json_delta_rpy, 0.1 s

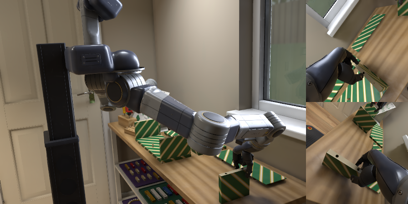R 489 -275 858, 0 0 -100, 0 100 0, 19, tips 15 23 124, 15 70 126, 7 43 74, -10 40 66, -21 39 60. L 423 144 936, 0 0 -100, -91 43 0, 19, tips 15 -23 125, 15 -70 126, 7 -44 74, -10 -40 65, -22 -39 59. Base. Camera -159 -1018 1330, 37 91 -20, 92 -39 -6

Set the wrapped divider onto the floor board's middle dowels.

{"right": {"position": {"x": 0.0, "y": 0.2, "z": -4.4}, "grip": 0.20}, "left": {"grip": 0.20}}
